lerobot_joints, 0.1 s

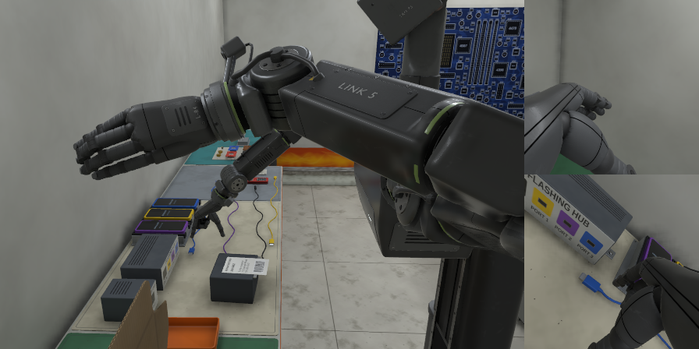R joints 77 69 -116 82 71 -19 32, 516 -435 50, -5 6 -100, 100 0 -5, 60, tips 13 -11 103, 13 87 104, 6 37 63, -8 34 56, -18 32 50. L joints 9 108 23 138 61 -63 130, 465 274 541, 70 -44 -57, -63 -75 -19, 81, tips 13 10 103, 18 -89 104, 3 -89 105, -11 -90 102, -24 -88 86. Torso joints 816. Base. Camera 281 740 681, 5 -94 -34, -100 -5 -1
{"right_j1.pos": 77.1, "right_j2.pos": 68.8, "right_j3.pos": -116.3, "right_j4.pos": 82.5, "right_j5.pos": 71.4, "right_j6.pos": -18.6, "right_j7.pos": 32.1, "right_grip.pos": 75, "right_thumb_x.pos": 12.9, "right_thumb_y.pos": -10.6, "right_thumb_z.pos": 102.9, "right_index_x.pos": 13.2, "right_index_y.pos": 87.4, "right_index_z.pos": 104.4, "right_middle_x.pos": 5.5, "right_middle_y.pos": 36.7, "right_middle_z.pos": 62.6, "right_ring_x.pos": -8.3, "right_ring_y.pos": 33.7, "right_ring_z.pos": 55.7, "right_little_x.pos": -18.2, "right_little_y.pos": 32.3, "right_little_z.pos": 50.0, "left_j1.pos": 9.1, "left_j2.pos": 108.0, "left_j3.pos": 22.5, "left_j4.pos": 138.2, "left_j5.pos": 61.4, "left_j6.pos": -63.0, "left_j7.pos": 130.0, "left_grip.pos": 100, "left_thumb_x.pos": 12.7, "left_thumb_y.pos": 10.3, "left_thumb_z.pos": 103.3, "left_index_x.pos": 17.7, "left_index_y.pos": -89.0, "left_index_z.pos": 104.3, "left_middle_x.pos": 3.3, "left_middle_y.pos": -89.5, "left_middle_z.pos": 105.3, "left_ring_x.pos": -10.6, "left_ring_y.pos": -90.1, "left_ring_z.pos": 102.1, "left_little_x.pos": -23.7, "left_little_y.pos": -87.9, "left_little_z.pos": 85.7, "t1.pos": 815.8, "forward.pos": 0.0, "left.pos": 0.0, "turn_left.pos": 0.0}

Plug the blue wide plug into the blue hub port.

{"right_j1.pos": 76.6, "right_j2.pos": 68.0, "right_j3.pos": -116.2, "right_j4.pos": 82.0, "right_j5.pos": 70.4, "right_j6.pos": -18.4, "right_j7.pos": 33.4, "right_grip.pos": 75, "right_thumb_x.pos": 12.8, "right_thumb_y.pos": -10.7, "right_thumb_z.pos": 102.9, "right_index_x.pos": 12.9, "right_index_y.pos": 88.4, "right_index_z.pos": 104.5, "right_middle_x.pos": 5.5, "right_middle_y.pos": 37.2, "right_middle_z.pos": 62.4, "right_ring_x.pos": -8.3, "right_ring_y.pos": 33.2, "right_ring_z.pos": 55.4, "right_little_x.pos": -18.0, "right_little_y.pos": 32.2, "right_little_z.pos": 50.0, "left_j1.pos": 9.1, "left_j2.pos": 108.0, "left_j3.pos": 22.5, "left_j4.pos": 138.2, "left_j5.pos": 61.4, "left_j6.pos": -63.0, "left_j7.pos": 130.0, "left_grip.pos": 100, "left_thumb_x.pos": 12.6, "left_thumb_y.pos": 10.3, "left_thumb_z.pos": 103.3, "left_index_x.pos": 17.8, "left_index_y.pos": -89.0, "left_index_z.pos": 104.3, "left_middle_x.pos": 3.3, "left_middle_y.pos": -89.5, "left_middle_z.pos": 105.3, "left_ring_x.pos": -10.6, "left_ring_y.pos": -90.1, "left_ring_z.pos": 102.1, "left_little_x.pos": -23.7, "left_little_y.pos": -87.9, "left_little_z.pos": 85.8, "t1.pos": 815.8, "forward.pos": 0.0, "left.pos": -0.2, "turn_left.pos": 0.0}
